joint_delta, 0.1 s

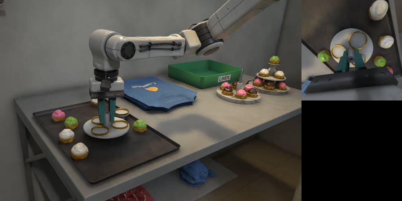R joints 27 51 -99 106 50 -93 115, 744 219 63, 1 0 -100, 55 84 0, 20. Torso joints 533. Base. Camera 196 719 410, 57 -74 -36, -78 -62 5

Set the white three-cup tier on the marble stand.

R577520492593524453494492 B500500500
